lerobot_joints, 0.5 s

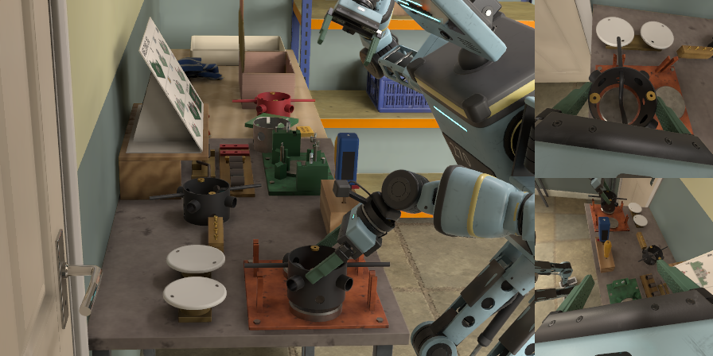R joints 65 81 23 134 -54 85 -25, 325 -281 1171, 46 61 -64, 89 -24 40, 110. L joints 124 76 -98 124 -116 47 36, 544 303 926, 65 -27 -71, -39 -92 -1, 106. Torso joints 361. Camera 950 1637 1630, -21 -91 -37, -98 22 2
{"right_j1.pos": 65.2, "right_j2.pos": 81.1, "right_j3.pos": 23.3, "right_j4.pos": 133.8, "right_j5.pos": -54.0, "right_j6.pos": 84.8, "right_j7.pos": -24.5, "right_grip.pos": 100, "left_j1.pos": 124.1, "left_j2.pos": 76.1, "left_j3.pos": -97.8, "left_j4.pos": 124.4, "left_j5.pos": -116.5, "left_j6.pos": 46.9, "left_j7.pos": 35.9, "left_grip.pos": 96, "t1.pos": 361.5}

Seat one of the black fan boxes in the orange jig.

{"right_j1.pos": 65.1, "right_j2.pos": 80.8, "right_j3.pos": 23.5, "right_j4.pos": 133.8, "right_j5.pos": -54.0, "right_j6.pos": 85.1, "right_j7.pos": -24.4, "right_grip.pos": 100, "left_j1.pos": 123.9, "left_j2.pos": 76.3, "left_j3.pos": -97.7, "left_j4.pos": 124.7, "left_j5.pos": -117.0, "left_j6.pos": 47.2, "left_j7.pos": 36.6, "left_grip.pos": 85, "t1.pos": 361.6}
